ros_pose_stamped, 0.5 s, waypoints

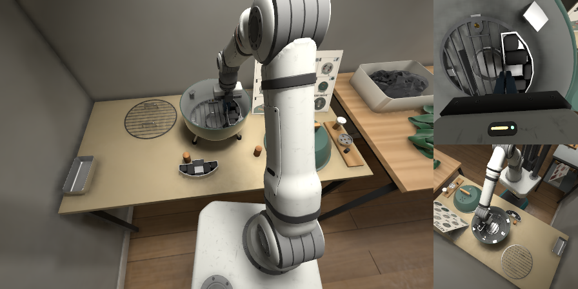R 577 147 894, 0 -1 -100, 18 -98 1, 3. Camera -7 154 1490, 54 3 -84, 6 -100 0
pose: {position: {x: 0.5770, y: 0.1468, z: 0.8936}, orientation: {x: 0.996, y: 0.093, z: -0.002, w: 0.007}}
gripper: {position: 0.0027}

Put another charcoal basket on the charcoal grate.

pose: {position: {x: 0.5773, y: 0.1468, z: 0.8977}, orientation: {x: 0.996, y: 0.093, z: -0.002, w: 0.007}}
gripper: {position: 0.0138}
